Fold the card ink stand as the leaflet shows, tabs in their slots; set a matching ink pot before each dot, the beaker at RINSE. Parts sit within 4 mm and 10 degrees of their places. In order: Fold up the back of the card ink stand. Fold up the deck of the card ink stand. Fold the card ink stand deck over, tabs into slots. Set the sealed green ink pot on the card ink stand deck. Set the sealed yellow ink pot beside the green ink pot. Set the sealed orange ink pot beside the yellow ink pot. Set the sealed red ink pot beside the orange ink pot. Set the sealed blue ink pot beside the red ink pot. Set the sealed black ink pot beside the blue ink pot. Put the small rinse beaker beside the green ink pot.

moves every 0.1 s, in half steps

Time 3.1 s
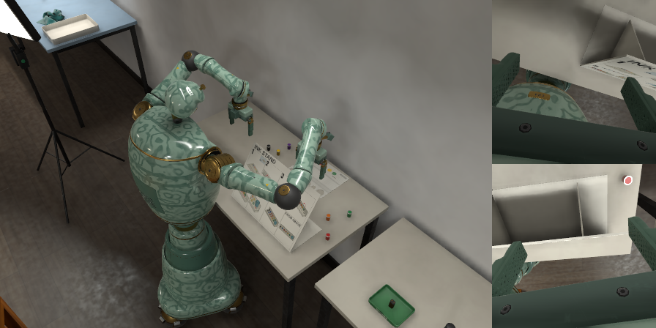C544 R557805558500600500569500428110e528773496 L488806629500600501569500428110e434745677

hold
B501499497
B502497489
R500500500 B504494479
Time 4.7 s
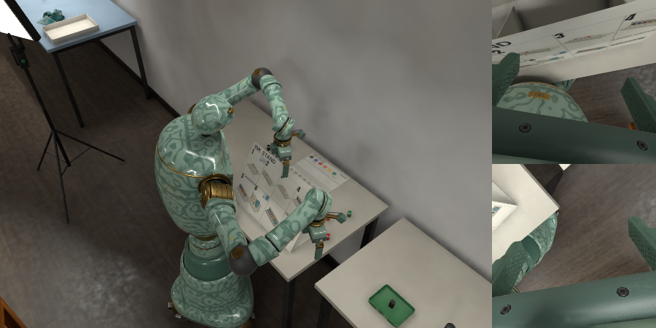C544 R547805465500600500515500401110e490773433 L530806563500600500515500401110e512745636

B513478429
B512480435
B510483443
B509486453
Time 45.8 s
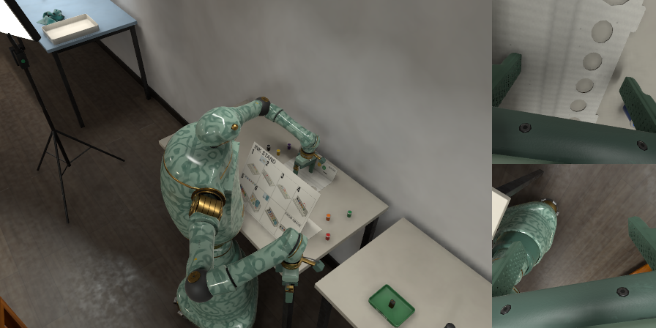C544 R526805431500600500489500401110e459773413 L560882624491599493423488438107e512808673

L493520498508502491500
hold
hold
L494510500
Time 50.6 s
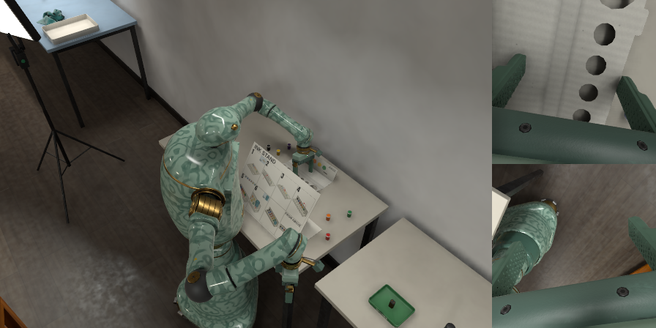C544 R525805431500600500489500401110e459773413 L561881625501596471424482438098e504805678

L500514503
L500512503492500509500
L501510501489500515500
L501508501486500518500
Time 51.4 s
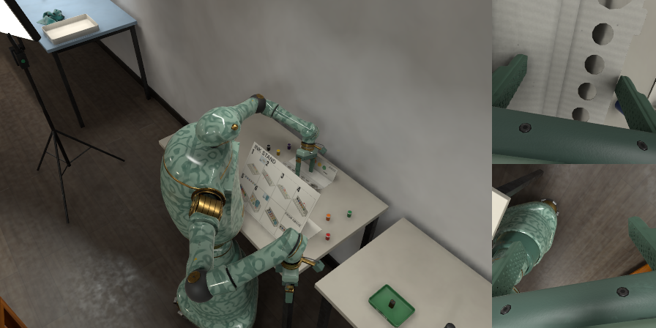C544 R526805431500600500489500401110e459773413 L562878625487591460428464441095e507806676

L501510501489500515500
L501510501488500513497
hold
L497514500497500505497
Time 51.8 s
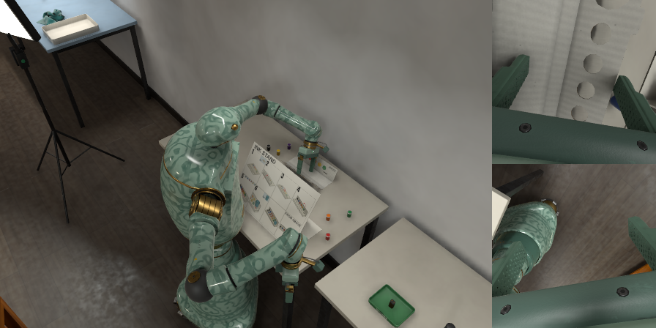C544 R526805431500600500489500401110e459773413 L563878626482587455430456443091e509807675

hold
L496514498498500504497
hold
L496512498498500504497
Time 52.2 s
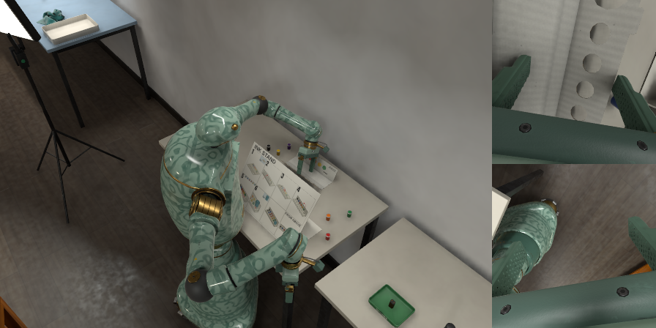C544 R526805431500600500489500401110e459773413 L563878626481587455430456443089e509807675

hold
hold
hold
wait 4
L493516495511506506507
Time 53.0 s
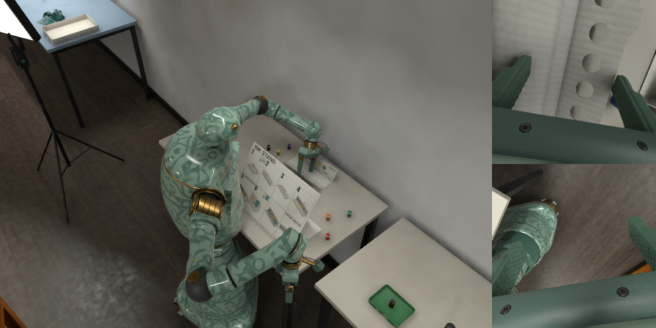C544 R526805431500600500489500401110e459773413 L563878626481587456431456443088e509807675

L489516494524512508500
L488518492529516509500
L489518494528514507500
L488518492523510498500
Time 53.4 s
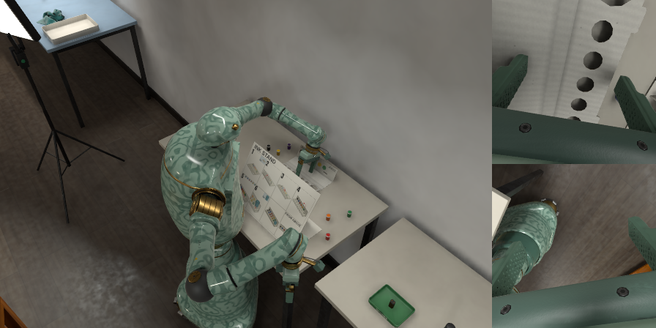C544 R526805431500600500489500401110e459773413 L562879625475594478427467441094e514807671

L485520492518504490509
L489522494515502484500
L493526498514502482500
L494526500514502482500
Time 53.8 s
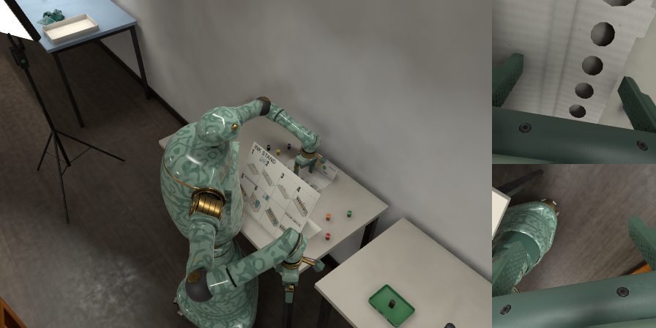C544 R526805431500600500489500401110e459773413 L561882624490599491423486438103e513807672

L494524500512500484497
L497526500511500488500
L497526500506500495497
L499522501501502499500
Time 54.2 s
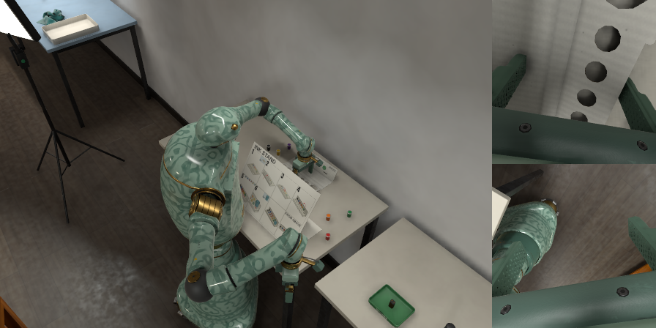C544 R525805431500600500489500401110e459773413 L561884624501600501422501437097e512808673

L499520501497502503497
hold
L496518501497500505497
hold
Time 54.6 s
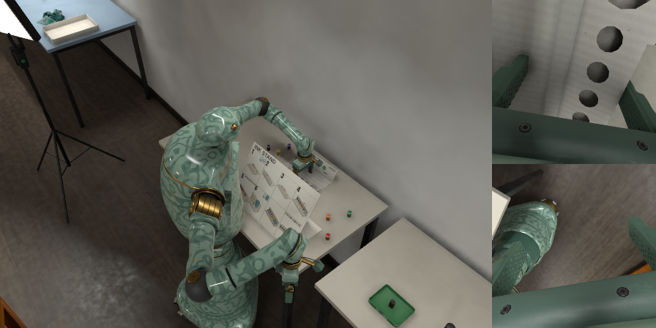C544 R525805431500600500489500401110e459773413 L561884625502600501422502438093e511808673

hold
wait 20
L496514498492500509500
L496512498489500515500e507498496
L496508498483500520497
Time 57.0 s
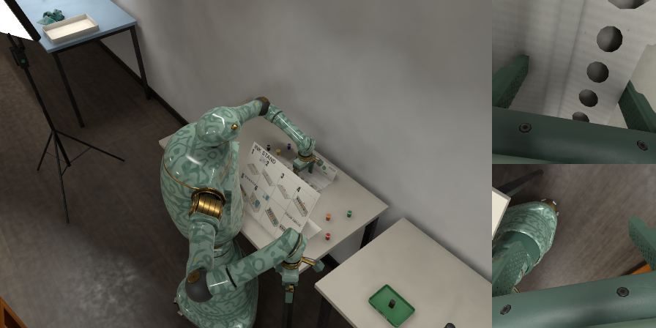C544 R525805431500600500489500401110e459773413 L561883625498600498422498438092e512808673

L497504500480500526500
L499504499480500526500
L500506500482500522497
L500508500485500519500
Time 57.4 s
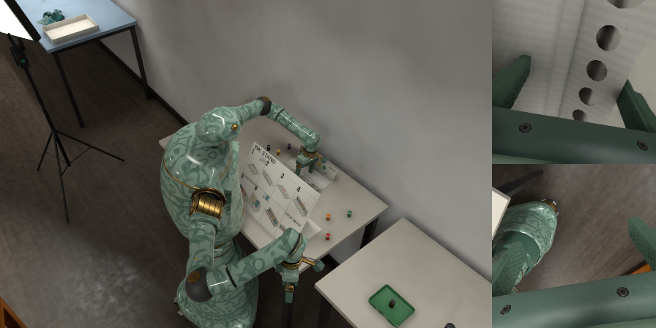C544 R526805431500600500489500401110e459773413 L562881625485598487423480439088e514807672

L500508500486500518497
L500508500486500518500
L500510500488500516497
L500510500488500513500
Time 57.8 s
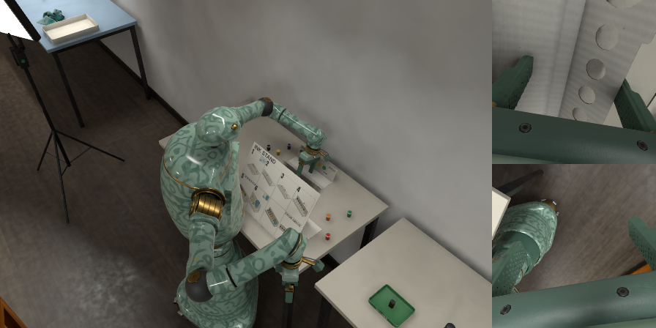C544 R525805431500600500489500401110e459773413 L562880626475595481426469441083e516807670

L500510500488500513497
L500510500488500513500
L500510500489502512497
L501510499489502512500
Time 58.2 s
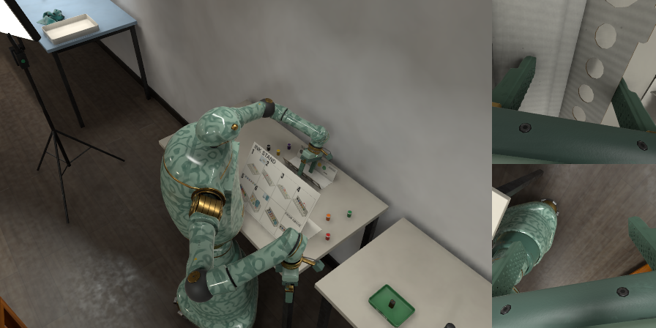C544 R526805431500600500489500401110e459773413 L563879626469592475428460443078e518808669

L501510499491500511497
L501512499491500511500
L500510500491500511497
L500512500491502511500
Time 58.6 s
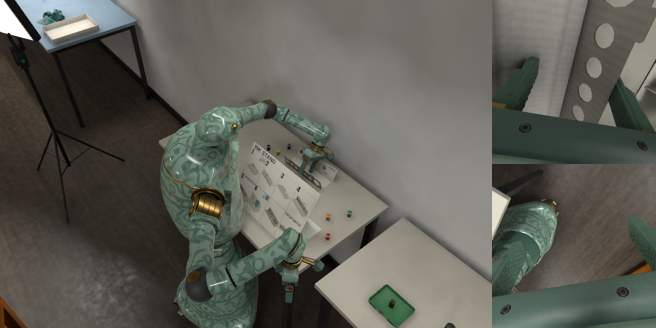C544 R526805431500600500489500401110e459773413 L564879627463588471431453445072e520808667

L499510499492502509497
L499512499
hold
hold
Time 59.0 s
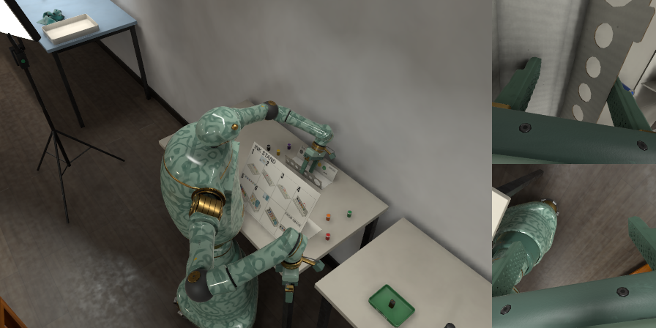C544 R526805431500600500489500401110e459773413 L564879627461586469433450446068e521809665

L497516497503500495500
L499520499511500485497
L500524500515500481500
L500524500515502481495
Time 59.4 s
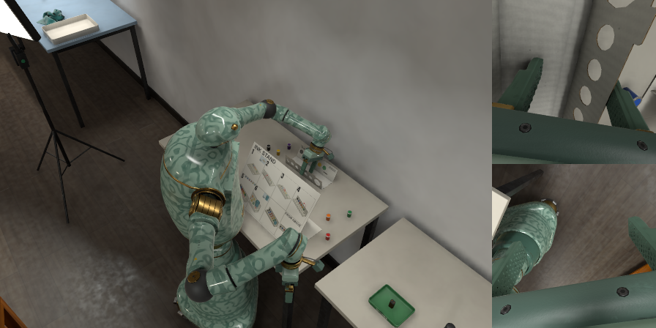C544 R525805431500600500489500401110e459773413 L564880627469592475428461442065e518808668

L501524501515502481500
L501522501515500481496
L503524503517500480500
L501522504517502480495
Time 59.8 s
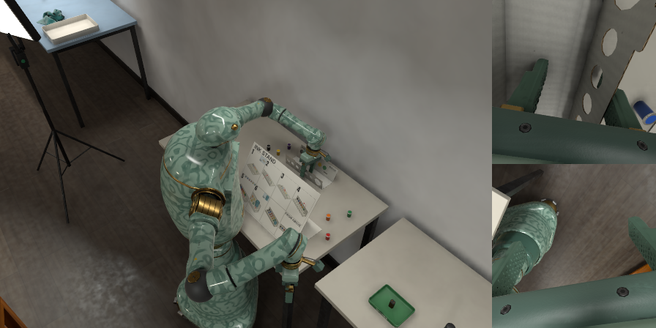C544 R525805431500600500489500401110e459773413 L565882628485598488424480438055e515807671

L503522506515502481500
L501520504514500482492
L500518503509500489500
L497514500
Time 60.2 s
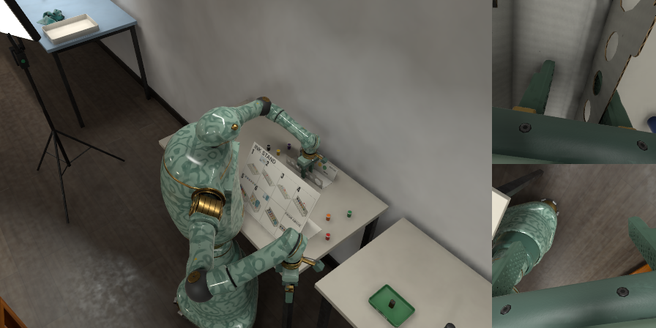C544 R526805431500600500489500401110e459773413 L566884628499600499422498437041e513807672

hold
hold
L499514501497502503497
L499516501
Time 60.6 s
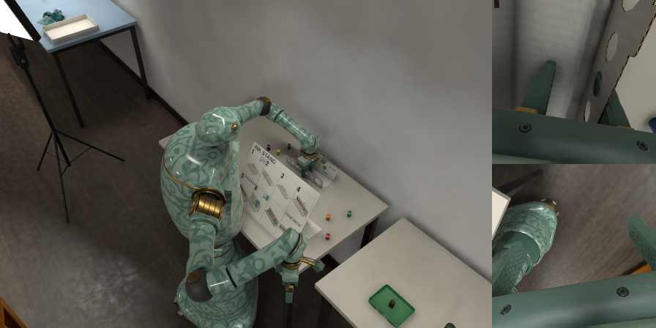C544 R526805431500600500489500401110e459773413 L566884628499600499422498437039e513807672

L497518500498500504497
hold
L494518500496500504497
hold
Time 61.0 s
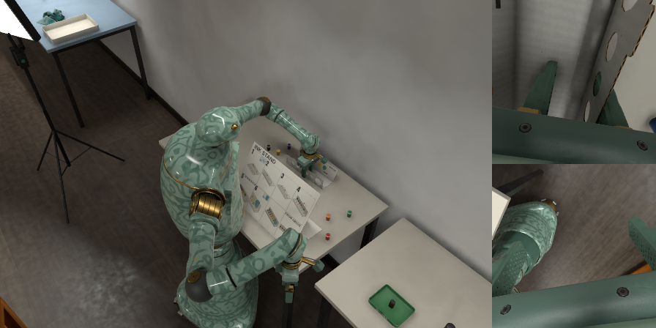C544 R526805431500600500489500401110e459773413 L567884629499600499422498437036e513807672

hold
hold
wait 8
L501500501500500500500
hold
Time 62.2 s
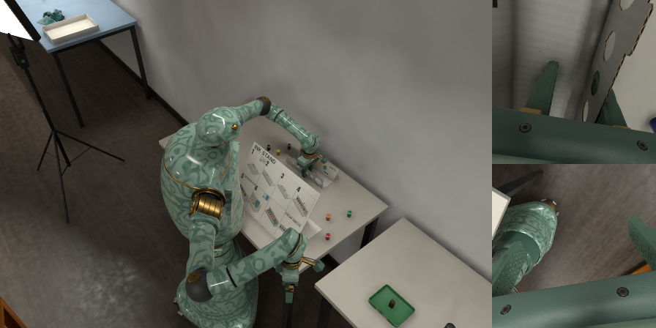C544 R526805431500600500489500401110e459773413 L567883629500600499422499438034e513807672

L501502501499500501497
hold
L499502499499500501497
hold
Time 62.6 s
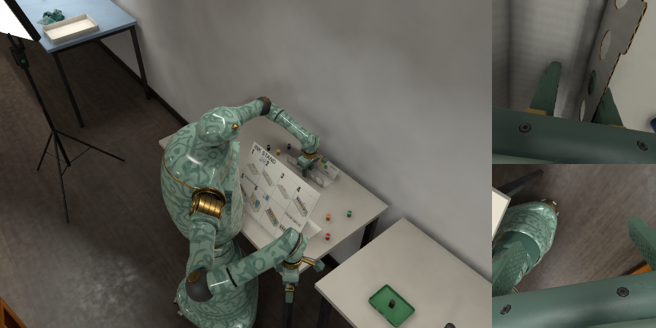C544 R526805431500600500489500401110e459773413 L567884629499600499422498437029e513807672

L496508498499500501500
L493516498497500505500
L493516498494502511500
L496514498488502516500
L496512498483500520500
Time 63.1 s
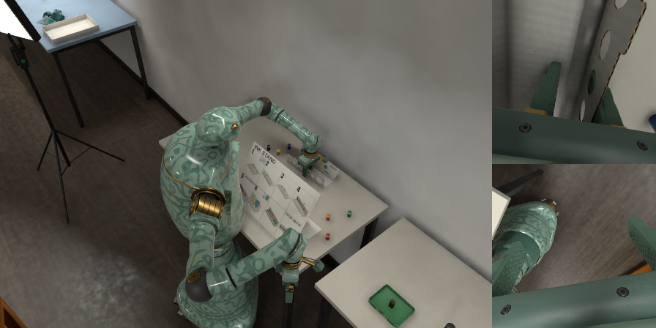C544 R526805431500600500489500401110e459773413 L567883629494600495422493438029e514807672

L496512498482500522500
L497512500482500522500
L497510500483500523500
L499510501483500523500
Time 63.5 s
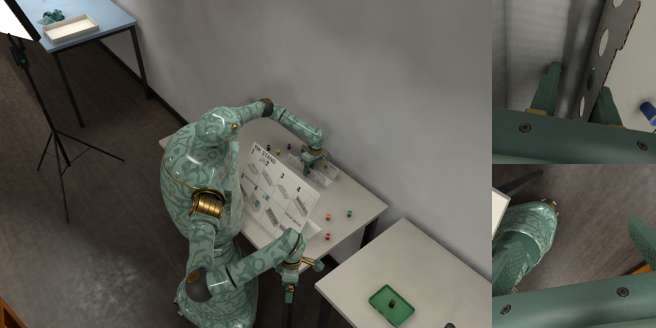C544 R525805431500600500489500401110e459773413 L567883629481597484424475440028e516808670

L500510500482502522497
L501512501483502520500
L501512501485500519500
L503512503486500518500
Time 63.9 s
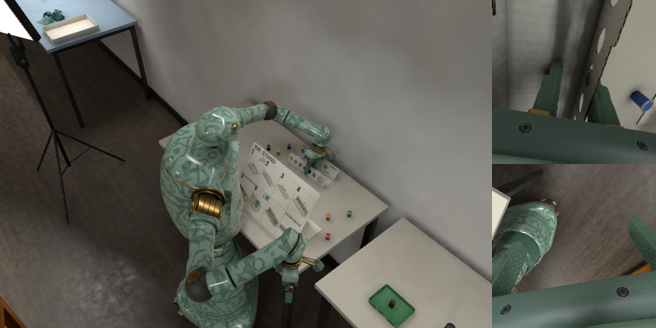C544 R525805431500600500489500401110e459773413 L567882629467591474429458444025e520810666

L503512503488500516497
L503514503489500515500
L503514503489500512500
hold
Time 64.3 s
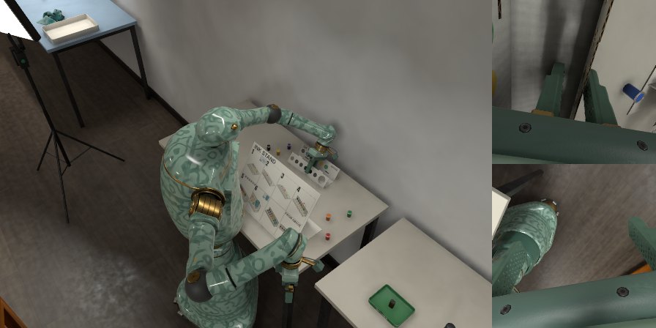C544 R525805431500600500489500401110e459773413 L568881630458584466434446447021e524811661

hold
hold
hold
L492512494508500491504
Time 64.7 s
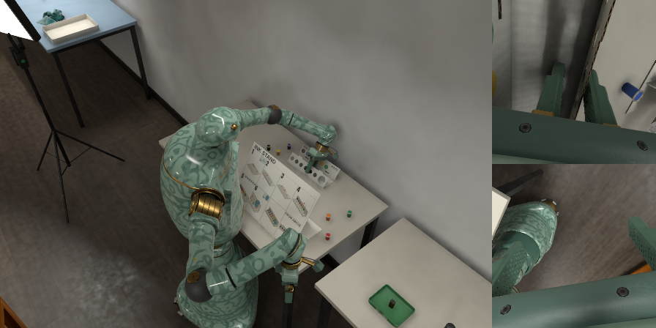C544 R525805431500600500489500401110e459773413 L568881630458584466434446447021e525811660

L484510488517500480505
L478512485520500474500
L476512482520500477511
L474512480517500480500
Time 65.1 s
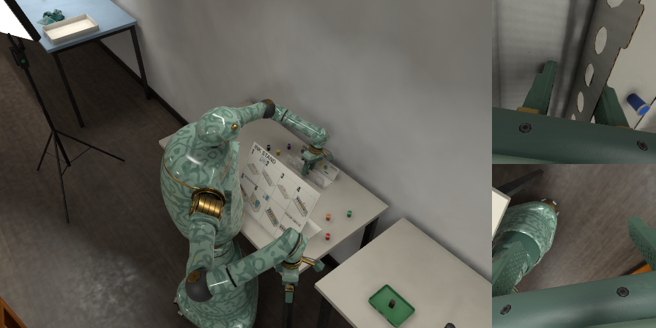C544 R525805431500600500489500401110e459773413 L565882627475595480426468441037e518808668

L477514480515502481512
L476516479515502481500
L476516479514500482514
L473518479512500484500
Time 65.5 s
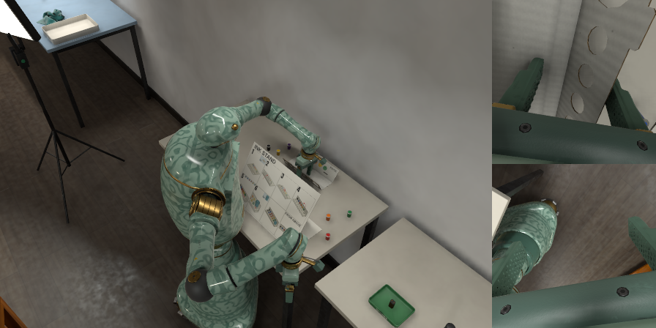C544 R526805431500600500489500401110e459773413 L561883623490599492423488438064e514807672

L477516483512500487520
L486504491508500491500
L504494504503500497500
L515490514500500500500
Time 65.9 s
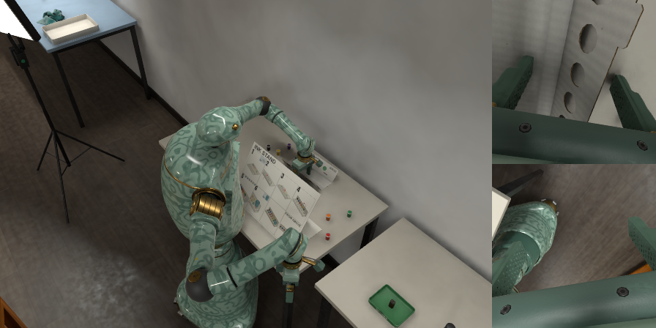C544 R526805431500600500489500401110e459773413 L560882622497600498422496437084e512807673

L522494518
L518502514
L509508508
L503512503499500501500
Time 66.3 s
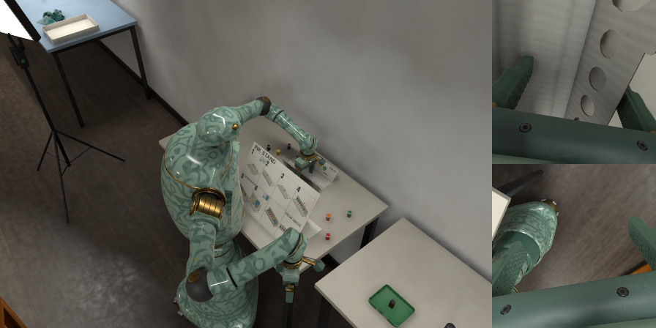C544 R526805431500600500489500401110e459773413 L563883625497600498422496437083e513807673

L500510500
L499510499499500501500
hold
hold
L499512501
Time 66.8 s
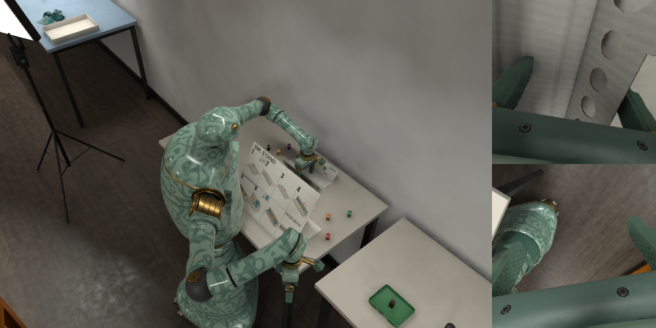C544 R526805431500600500489500401110e459773413 L563883625497600498422497437083e513807672

L500514503497500503497
L501514504
L503514506499500501492
L505516506
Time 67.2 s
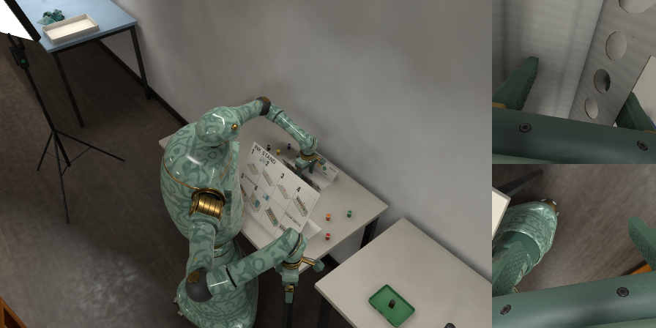C544 R526805431500600500489500401110e459773413 L564883626499600498422498437073e513807672

L504516504500502503495
L505514506501502501500
L505514506500500500494
L505514506
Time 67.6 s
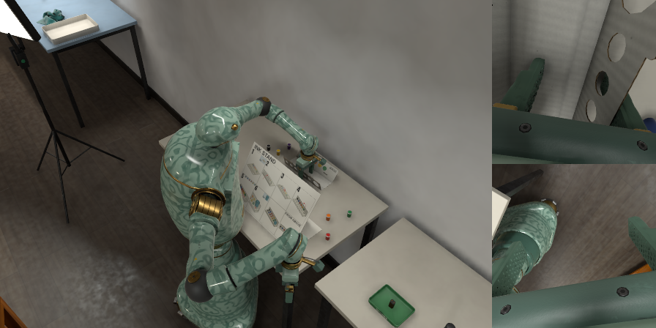C544 R525805431500600500489500401110e459773413 L565884627500600500422500437062e513808672

L504514507499500501495
L505514509500502500500
L504514507500502500491
hold
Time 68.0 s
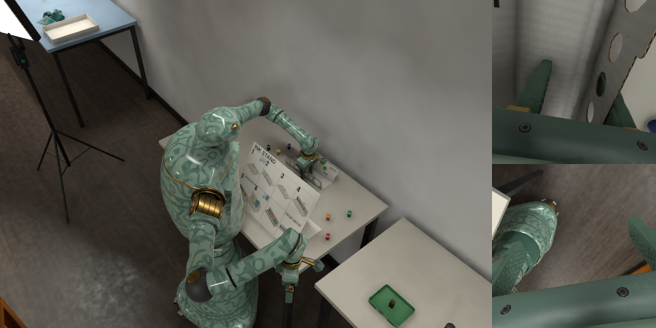C544 R526805431500600500489500401110e459773413 L566884628501600500422501438047e513808672

hold
hold
L500516503499500501496
L500518503
L499520501498500504496
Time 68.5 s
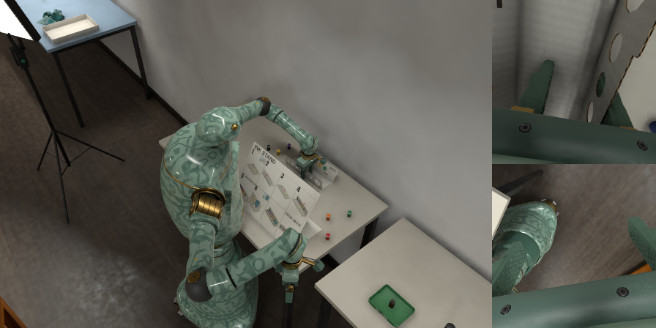C544 R525805431500600500489500401110e459773413 L566884628502600501422502438043e513808672

L499522501498500504500
hold
hold
L499520501497500505496
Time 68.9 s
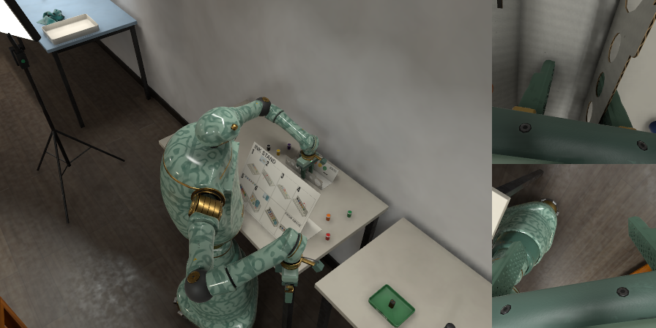C544 R525805431500600500489500401110e459773413 L566884628502600501422502438042e513808672

L499520501495500507500
L499520501494500508500
hold
L499520501494500508500
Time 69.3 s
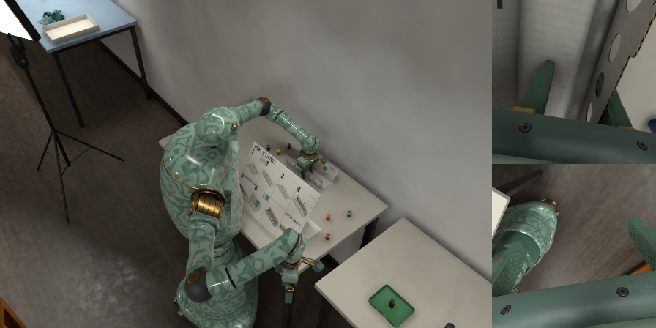C544 R525805431500600500489500401110e459773413 L566884628499600499422499438041e513808672

L499518501491500511500
L500518500489500512500
L500518500489500512500
L499518501488500513500
